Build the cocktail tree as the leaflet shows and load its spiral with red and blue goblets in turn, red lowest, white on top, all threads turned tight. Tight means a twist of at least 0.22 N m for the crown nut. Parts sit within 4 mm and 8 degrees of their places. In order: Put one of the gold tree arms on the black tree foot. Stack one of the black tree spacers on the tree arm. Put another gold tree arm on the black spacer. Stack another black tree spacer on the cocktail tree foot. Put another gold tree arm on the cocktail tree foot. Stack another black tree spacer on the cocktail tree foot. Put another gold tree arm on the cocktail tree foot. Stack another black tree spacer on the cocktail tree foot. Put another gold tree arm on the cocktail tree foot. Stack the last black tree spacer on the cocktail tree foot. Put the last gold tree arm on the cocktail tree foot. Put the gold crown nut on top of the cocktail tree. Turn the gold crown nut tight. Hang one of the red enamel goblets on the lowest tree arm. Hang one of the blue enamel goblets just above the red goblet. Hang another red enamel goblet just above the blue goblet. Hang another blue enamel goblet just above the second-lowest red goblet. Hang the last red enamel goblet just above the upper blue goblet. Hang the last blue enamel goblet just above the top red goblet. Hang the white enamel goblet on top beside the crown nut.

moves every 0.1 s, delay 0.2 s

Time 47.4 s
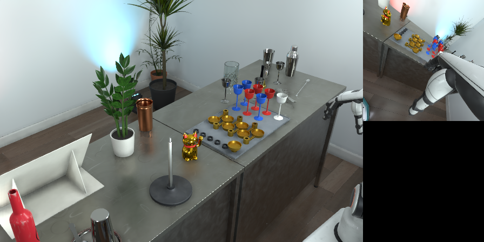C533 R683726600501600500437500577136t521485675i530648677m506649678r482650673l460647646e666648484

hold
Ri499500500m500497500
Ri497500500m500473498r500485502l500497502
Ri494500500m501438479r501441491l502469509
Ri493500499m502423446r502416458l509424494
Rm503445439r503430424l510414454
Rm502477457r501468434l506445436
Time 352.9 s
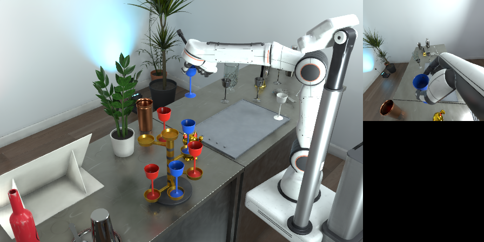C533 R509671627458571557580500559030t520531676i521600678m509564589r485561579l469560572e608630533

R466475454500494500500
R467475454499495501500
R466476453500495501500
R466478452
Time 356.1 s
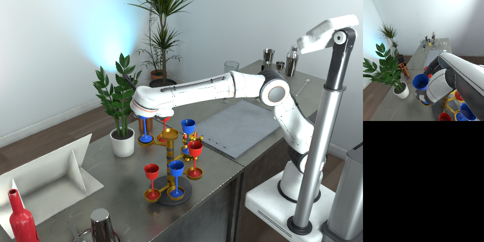C533 R463686559453571552573499569030t521531677i521600678m509564589r485561579l469560572e574642520

hold
hold
R501500501
hold
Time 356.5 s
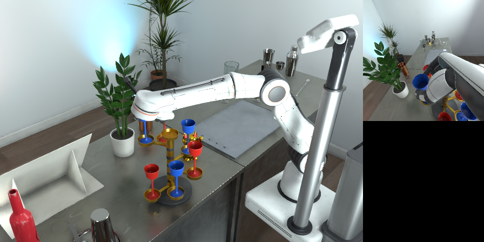C533 R464689559452571552573499569030t522531677i521600678m509564589r485561579l469560572e574642520

Rt500508499i501492499
Rt500503500i500497500
Rt500499500i500501500
Rt500498500i500501500
Rt500498500i500502500
Rt500498500i500502500
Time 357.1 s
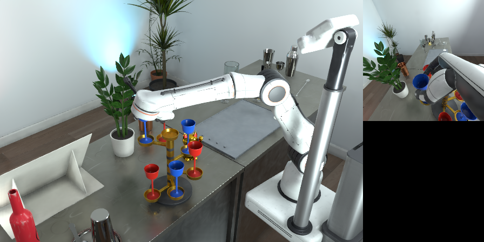C533 R464689559453571551573499569032t522530677i521601678m509564589r485561579l469560572e574642520

Rt500495500i500506500m500499502r500499502l500499502
Rt500490500i500511500m500499508
Rt500492500i500509500m500497510r500497508l501497507
Rm500498510r500498506l502496506
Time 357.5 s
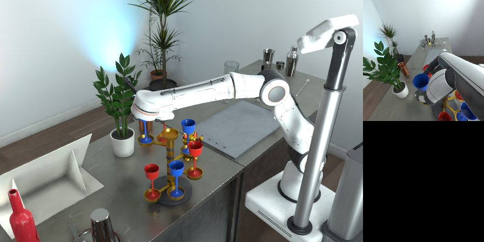C533 R464689559453571551573499569037t521526677i521606678m509563590r486560580l468559573e574642520

Rm500500508r500496506l501498507
Rr500499507l501499506
Rm500501503r500500506l500501504
Rl501500503
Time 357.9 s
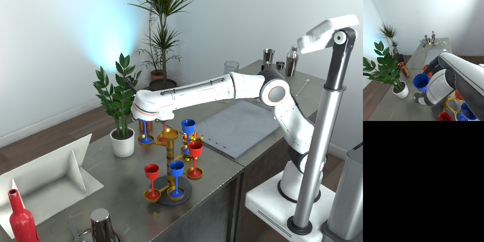C533 R464689559453571551573499569047t522519677i521613678m509561603r486556588l469555581e574642520

R501497500r500500502
R501487500r500500501
R502476501
R509467507499499499500
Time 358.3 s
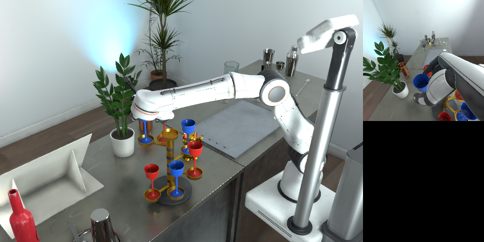C533 R464688559453571551573499569047t521519677i521613678m509562605r486557594l470555585e574642520

R517465515
R531474527499498499500
R543489535498497498500
R550499541498497498500
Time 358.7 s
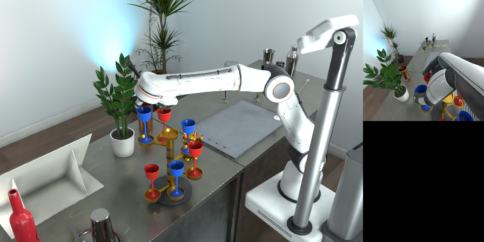C533 R468675563453572550572499570047t521519677i521613678m509562605r486557594l470555585e578640521

R550506540498497498500
R549511540497498497500
R550513540497498497500
R550514540497497497500
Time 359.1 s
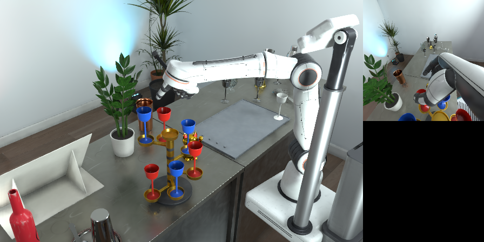C533 R491677583452576544567499574047t521519677i521613678m509562605r486557594l470555585e606630529

R550515540497497496500
R549516540498497496500
R548516539498497496500
R549516540497497496500
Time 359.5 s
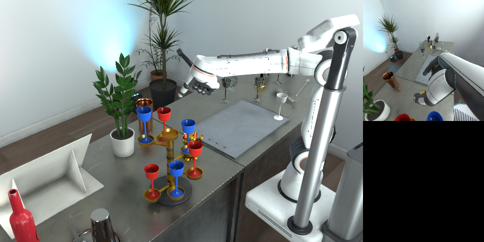C533 R512684600453580538562499578047t521519677i521613678m509562605r486557594l470555585e626629528

R549516540497497496500
R549517539498497496500
R549517539498497496500
R549517540498497496500
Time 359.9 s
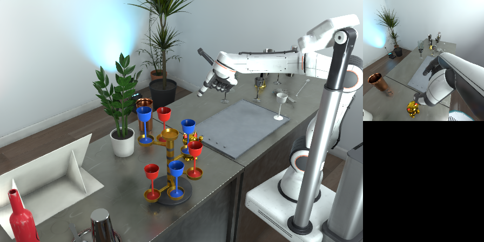C533 R530690615455583532557500582047t521519677i521613678m509562605r486557594l470555585e635631522

R548516540499497496500
R548517540499497495500
R549517540499497495500
R549517541499497496500
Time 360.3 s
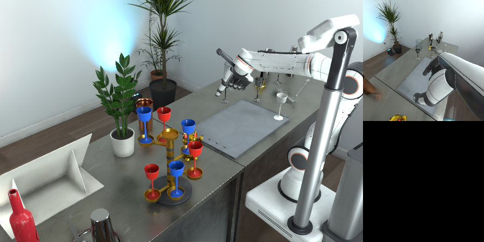C533 R551698632457587525551500586047t521519677i521613678m509562605r486557594l470555585e637632513

R548517540499497496500
R548517540499497496500
R549517540499497495500
R549517540500497495500
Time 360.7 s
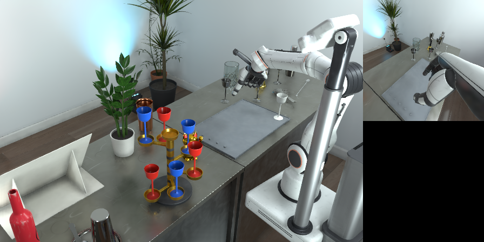C533 R574707651461590518544501590047t521519677i521613678m509562605r486557594l470555585e626631514

R549516541500497496500
R549516540500498496500
R549517539500498495500
R549518539500497496500
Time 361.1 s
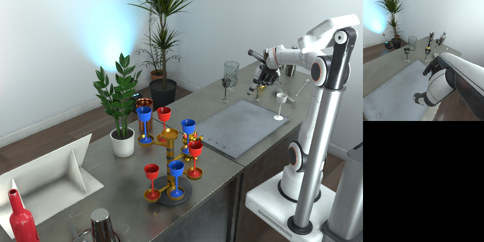C533 R592713666465593514539501592047t521519677i521613678m509562605r486557594l470555585e621629524

R549518540500497496500
R549517539500498496500
R549518539500498496500
R547518537501498496500
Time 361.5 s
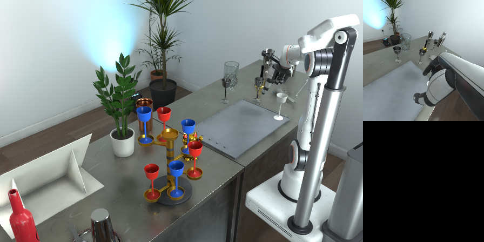C533 R616722685470595509533501594047t521519677i521613678m509562605r486557594l470555585e621631548

R544518535501498497500
R539517530501499497500
R532517525501499498500
R522515518501499498500
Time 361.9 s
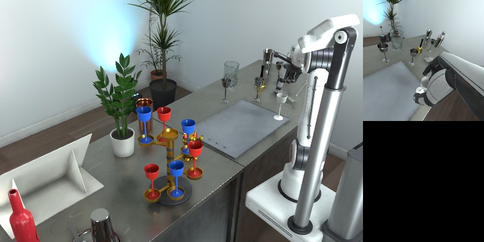C533 R633728698473596507530501595047t521519677i521613678m509562605r486557594l470555585e626636562

R515513512
R507508505
hold
R500499499
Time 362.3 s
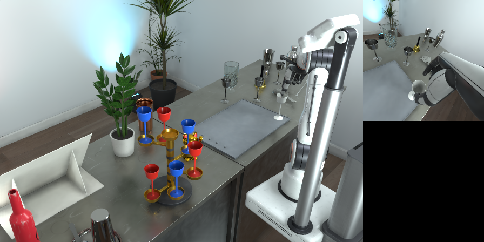C533 R642735705475597506528501596047t521519677i521613678m509562605r486557594l470555585e630641572

hold
R499501499
R498506498
R498512497
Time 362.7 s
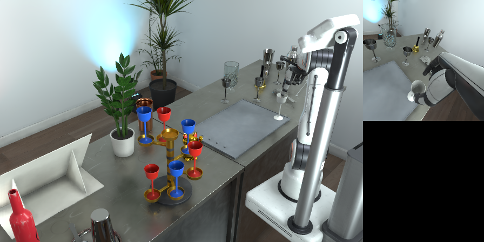C533 R642735706475597507529500596047t521519677i521613678m509562605r486557594l470555585e630642573

R499515497
R499516497
R499514498
R499512498t500503500i500497500
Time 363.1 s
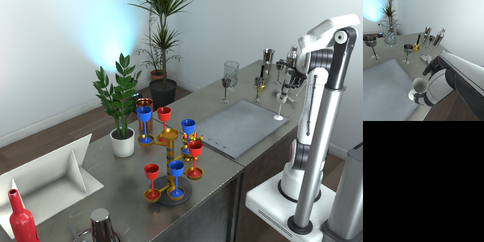C533 R642741705475597507529500596047t521519677i521613678m509562605r486557594l470555585e630642574

R500509499t500505500i500495500
R500508498t500505500i500495500
Rt500505500i500494500
Rt500504500i500494500
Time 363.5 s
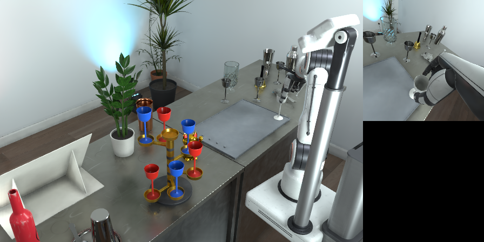C533 R642746705475597507529500596042t522522677i521610678m509562605r486557594l470555585e631643576

Rt500504500i500494500
R500499499t500505500i500494500
Rt500505500i500494500
Rt500501500i500498500
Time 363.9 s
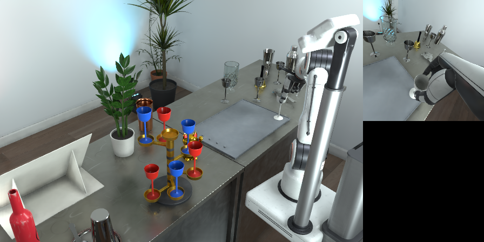C533 R642747705475597507529500596034t522527677i521603678m509562605r486557594l470555585e631643576

Rt500504499i501495499m499500499r500500499l500500499
Rt500508498i501492498m500500496r500500496l500500496
Rt500511498i501490498m500500495l501500496
Rt501511498m500500495r500500496l501501496
R499498498i501490498m500500496r500500496l501501496
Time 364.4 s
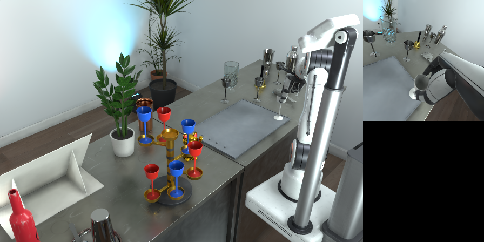C533 R642747705475597507529500596031t521528677i522600678m509562603r486557592l470555584e631643576

R498498497m500500496r500500496
R498498498m500500496r500501496l501501497
Rm500500496r500501496l500501497
Rm500500496r500501496l500501497
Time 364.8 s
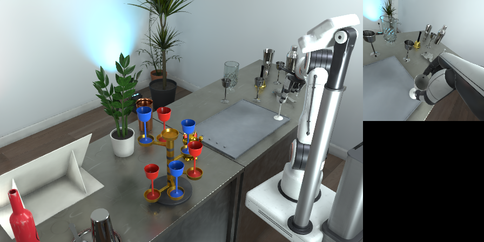C533 R641747705475597507529500596030t521529676i522600678m509562597r486557586l470556578e631643575

Rm500500496r500501496l500501497
R500495498
R499487498m500501497r499502498l500501498
R497477496
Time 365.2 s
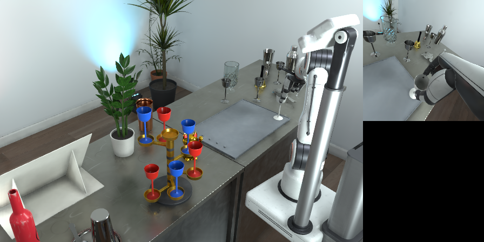C533 R641747705475597507529500596030t521529676i522600678m509562592r486558582l470558575e631643576

R491469491
R483464484t502510499m500501499r500502499l500501499
R474463475
R467463468
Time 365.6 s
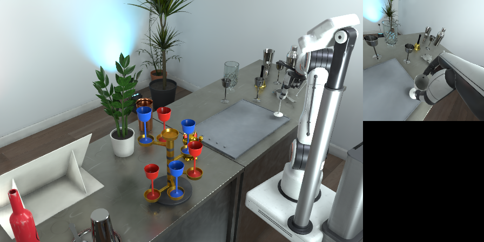C533 R639737702475597508529500596031t521529676i522600678m509563589r486560580l469559573e628639568

R463465464
R461467461
R459469460
R458471460
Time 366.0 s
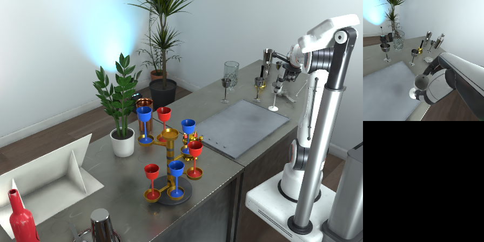C533 R627723691475597509529499596032t522529677i522600678m509564589r486561579l469560572e623633554

R458472460
R458473459498499500500
R458474459
R457475459
